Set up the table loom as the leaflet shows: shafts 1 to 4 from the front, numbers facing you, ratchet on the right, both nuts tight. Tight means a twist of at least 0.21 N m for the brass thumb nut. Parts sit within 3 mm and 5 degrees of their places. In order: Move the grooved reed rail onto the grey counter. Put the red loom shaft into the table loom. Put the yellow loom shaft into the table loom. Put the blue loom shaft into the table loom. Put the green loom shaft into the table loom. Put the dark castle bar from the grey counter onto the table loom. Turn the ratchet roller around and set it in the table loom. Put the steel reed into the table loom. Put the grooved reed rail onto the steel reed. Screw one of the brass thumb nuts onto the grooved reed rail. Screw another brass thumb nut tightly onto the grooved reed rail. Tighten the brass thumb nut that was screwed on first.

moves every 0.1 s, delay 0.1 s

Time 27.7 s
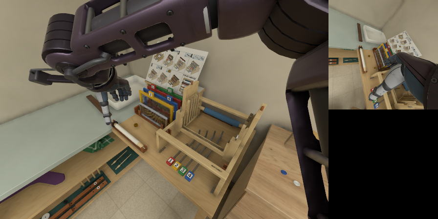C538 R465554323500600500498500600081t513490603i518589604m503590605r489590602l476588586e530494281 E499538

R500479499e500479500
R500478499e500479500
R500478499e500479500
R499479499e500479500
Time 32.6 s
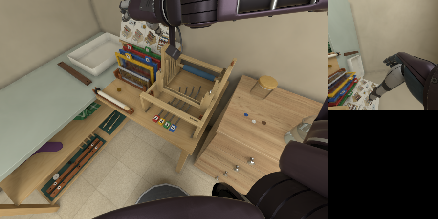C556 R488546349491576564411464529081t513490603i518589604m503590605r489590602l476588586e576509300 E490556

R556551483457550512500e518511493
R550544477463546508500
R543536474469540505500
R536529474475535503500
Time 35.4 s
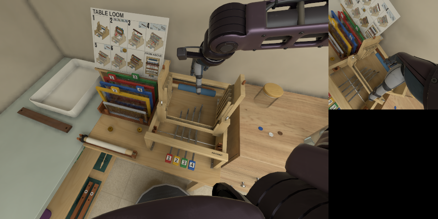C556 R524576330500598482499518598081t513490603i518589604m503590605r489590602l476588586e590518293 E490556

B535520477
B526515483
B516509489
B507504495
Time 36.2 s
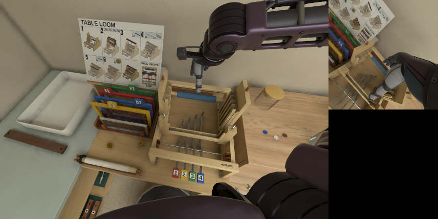C556 R523576331500599483499517599081t513490603i518589604m503590605r489590602l476588586e588518296 E490556

B552521472
B558523469
B559523468
B557522468
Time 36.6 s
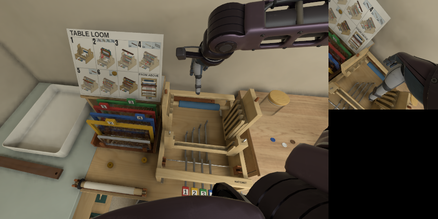C556 R524576330500598482499518598081t513490603i518589604m503590605r489590602l476588586e590518293 E490556

B554521470
B546518475
B536514480
B523509487
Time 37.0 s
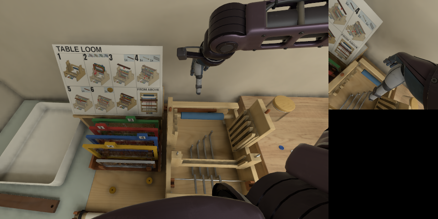C556 R524576330500598482499518598081t513490603i518589604m503590605r489590602l476588586e590518293 E490556

B511504493
hold
hold
hold
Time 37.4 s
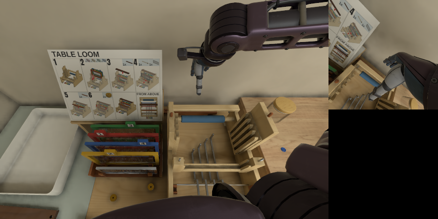C556 R524576330500598483499517598081t513490603i518589604m503590605r489590602l476588586e589518294 E490556

hold
hold
Rr500499500
Ri501500500r500485501l500495502
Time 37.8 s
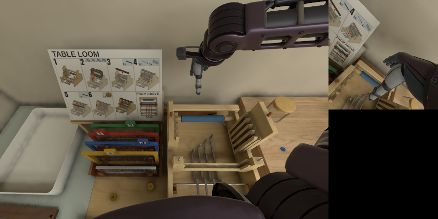C556 R524576330500598482499518598081t513490603i518589604m503590605r489590602l476588586e589518295 E490556

R500499498i502500500m501500500r500459492l503472506
Rm502500500r502447467l506450491
Rr502460457l506451467
Rr502483465l502472460
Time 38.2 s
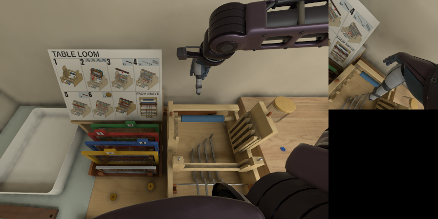C556 R524576330500598482499518598081t513490603i519589604m504590605r490550594l480560591e589518295 E490556

Rl501494474
Rr501499494l501502490
R499501500t500504501i500495501m500495500r500501496l501501497
R502508506499500500500t500512501i500485501m500488500e500500500
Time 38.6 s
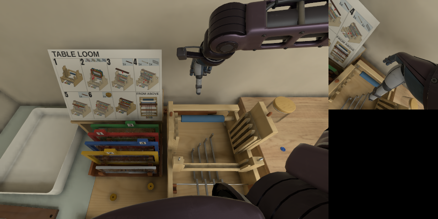C556 R524576330500598483499517598081t513489603i520589604m505590605r492533558l482533552e589518295 E490556

R505517514497500500500t500511501m500488500l500500499
R509528524495500500500t500513500i500489500m500488500
R512536530493500500500t500511500i500489500m500488500
R514541534492500500500t500511500i500495500m500489500
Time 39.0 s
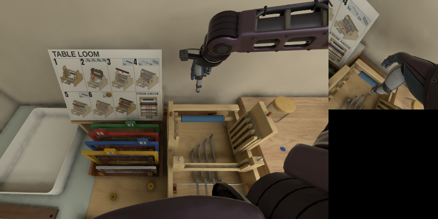C556 R526582335500598478499522598061t513502605i520574605m505577605r492534556l482533550e588520297 E490556

R514542535493500500500t500506500i500496500m500495500
R514542535493500500500t500504500i500497500m500496500
R513542534494500500500t500507499i500495499m500497499r500500499l500500499
R511544532495500500500t500502500i500498500m500498500
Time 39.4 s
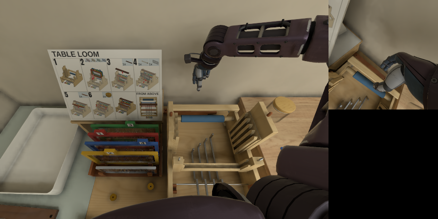C556 R532599349500594467499533594044t513511605i520568605m505567605r492534556l482533550e585529303 E490556

R508547529496501500500t500508499i500495499m500495499
R505549525t500498500i500501500m500501500
R501550521500500500500m500501500r500500501l500500501
R499551515e479529512
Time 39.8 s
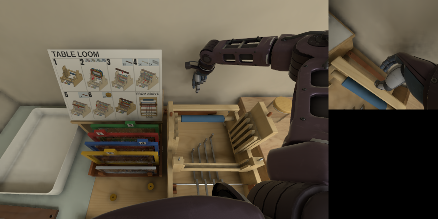C556 R536621362500592460500540592035t513516604i520563605m505564605r492534555l482533550e577541310 E490556

R499551508
R499549503
R499546500
R499544498
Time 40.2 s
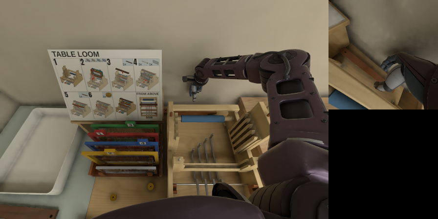C556 R536641365500592460499540592039t513513604i520565605m505565605r492534556l482533550e569553314 E490556

R499542497
R499538497
R499532498
R499523498
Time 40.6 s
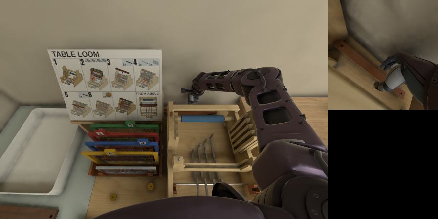C556 R536658365500592461499539592040t513513604i520565605m505565605r492534556l482533550e564566314 E490556

R499514499e491510500
R499508499
R499504499
hold
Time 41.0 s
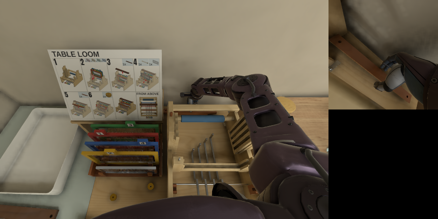C556 R536664365500592461499539592040t513513604i520565605m505565605r492534556l482533550e560571314 E490556

hold
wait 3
R499499498
hold
hold
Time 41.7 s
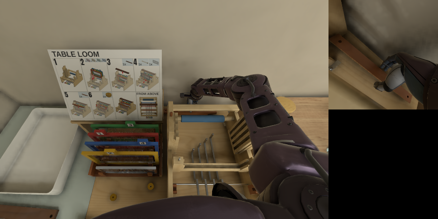C556 R536664364500592461499539592040t513513604i520565605m505565605r492534556l482533550e560571314 E490556

hold
Rt500496500i500504500m500504500
hold
hold
hold
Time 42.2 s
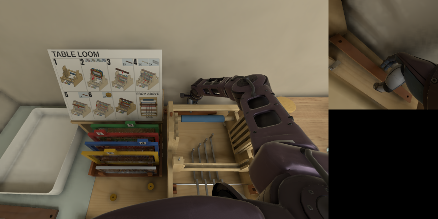C556 R536664364500592461499539592046t513510604i520569605m505569605r492534556l482533550e560571314 E490556

R499500499
R499502499
R499504499
R499505499
R499506499
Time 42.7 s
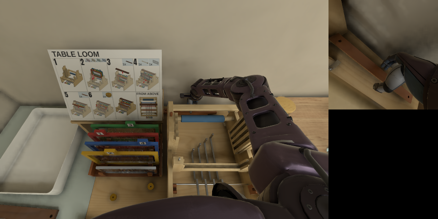C556 R536665364500592461499539592047t513510604i520569605m505569605r492534556l482533550e559572313 E490556

R500505500
R500505499
R499505499500500500500
R499506499
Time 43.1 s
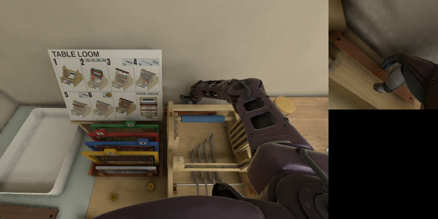C556 R536667365500592461499539592047t513510604i520569605m505569605r492534556l482533550e558575313 E490556

R499506499
R499506499
R499505499
R499505499
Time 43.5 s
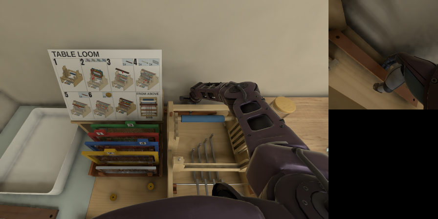C556 R536670365500592461499539592047t513510604i520569605m505569605r492534556l482533550e556577312 E490556

R500505499
R499505499
R500505499
R499506499
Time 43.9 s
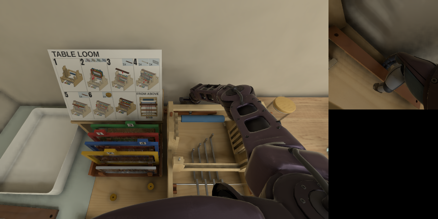C556 R536672365500592461499539592047t513510604i520569605m505569605r492534556l482533550e554580312 E490556

R499499499
R500498497i500502501
Ri501502501
hold
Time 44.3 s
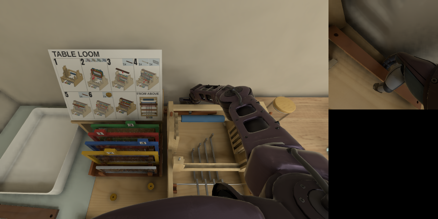C556 R536673365500592461499539592047t513509604i520569605m505569605r492534556l482533550e554580311 E490556

Ri500501500
R499500499
Rt500504501i500497500m500497501
R500500499t500506500i500495500m500495500
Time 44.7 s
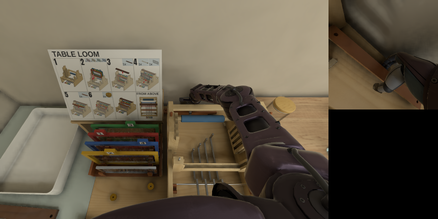C556 R536673365500592461499539592047t513509604i520569605m505569605r492534556l482533550e554580311 E490556

R500501498i500495500m500495500
R500501498t500504500i500495500m500495500
Rt500504500i500495500m500495500
R499501499i500495500m500495500
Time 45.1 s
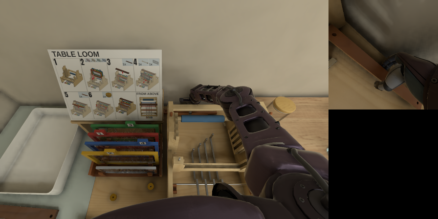C556 R536673365500592461499539592036t513515604i520563605m505563605r492534556l482533550e554581311 E490556

R499500499t500504500i500495500m500495500
Rt500504500i500495500m500495500
Rt500501500i500499500m500499500
Rt500508499i499496499m500497499r500500498l500500499
Rt501515496i499493498m500494497l501500498
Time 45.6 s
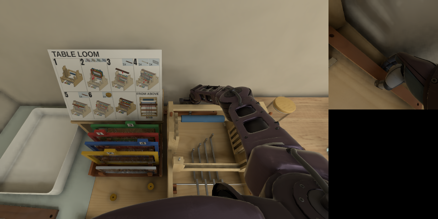C556 R536673364500592461499539592029t513517605i520559606m505559606r492534556l482533550e553581311 E490556

Rt501519495i499492498m500492497r500500497
Rt501516496i499492498l501500498
Rt501516495i499490497m500491497r500500498l501500498
Rr500500498
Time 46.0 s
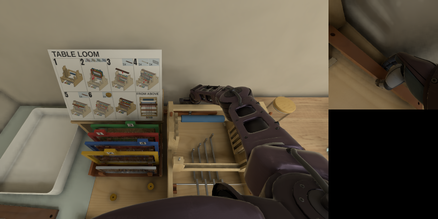C556 R536673364500592461499539592025t513521604i520558605m505558605r492534554l482533549e554581311 E490556

Rt502516496r500500498l500500498
hold
Ri499491498r500500498l500500498
hold
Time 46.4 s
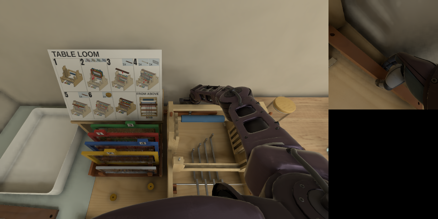C556 R536673364500592461499539592025t513520604i520557605m506558605r492533551l482533546e553581311 E490556

R500492499r500500498l500501498
R502483499
R509474500
R516467501r500501499l500501499
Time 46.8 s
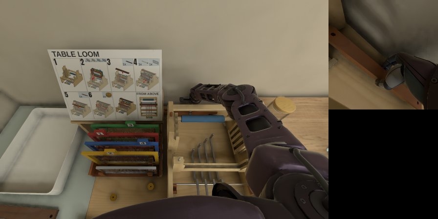C556 R536671364500592461499539592024t513521604i520557605m506557605r492533549l482534544e556578312 E490556

R519461502
R517455501e528466500
R511450500e525462499
R506444499r499501499
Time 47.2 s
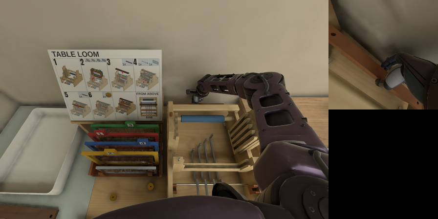C556 R543656365500592461499539592024t513521604i520557605m506557605r492534548l482535543e567566312 E490556

R502441498
R500439497500500500500
R497440492502499500500
R495442486504500500500e522466486
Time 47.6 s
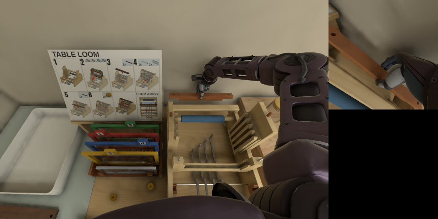C556 R545633365500592462499538592024t513521604i520557605m506557605r491535547l482535543e577551310 E490556

R493444480507500500500e524466481
R491445475508500500500
R490447472508500500500
R490447471508500500500
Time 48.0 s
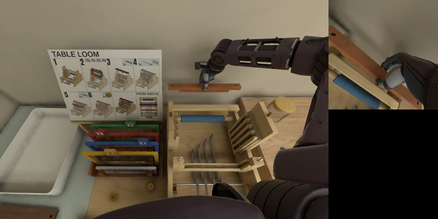C556 R543611359500596471499529596024t513521604i520557605m506557605r491535547l482535543e587538303 E490556

R489452467507500500500
R486456461506500500500
R486467461e511487484
R487477465501499499500
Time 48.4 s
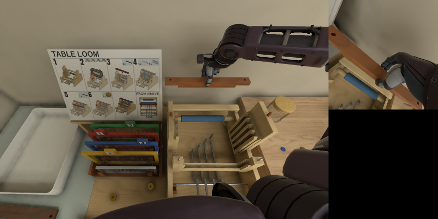C556 R539592346500598481499519598024t513521604i520557605m506557605r491535547l482535543e595531294 E490556

R490487475
R493492484500500500500
R496496492
R498498495
